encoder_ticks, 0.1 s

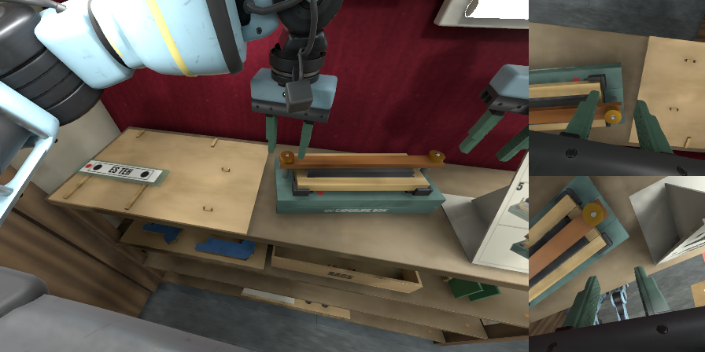R joints 138 47 -87 87 -79 106 53, 550 -305 213, 0 0 -100, -20 -98 0, 44. L joints 136 16 -83 90 -75 101 -110, 492 33 206, 0 0 -100, 10 100 0, 44. Torso joints 349. Base. Camera 211 16 429, 67 14 -73, 20 -98 0
3615,2588,1058,3039,1147,3251,2649,44,3597,2235,1100,3070,1191,3193,798,44,349,0,0,2048

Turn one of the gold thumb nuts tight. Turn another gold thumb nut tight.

3615,2587,1059,3038,1149,3253,2649,44,3603,2239,1109,3096,1206,3199,823,44,349,0,0,2048
